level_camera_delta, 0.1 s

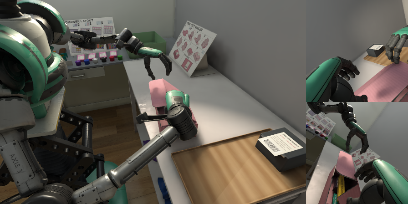R 50 401 509, -2 84 54, 5 -54 84, 50, tips 15 14 125, 20 78 125, 4 79 125, -12 80 122, -28 82 110. L 20 350 683, 32 90 -30, -91 38 17, 50, tips 15 -14 125, 21 -80 125, 4 -79 125, -13 -80 122, -27 -82 109. Base. Camera 1346, -2 59 81, 100 3 0

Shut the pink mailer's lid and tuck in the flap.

R501501500500500500499t500500500i500499500m500499500r500500500 L501502495502497502499m500500500r500500500l500499500 B500500500
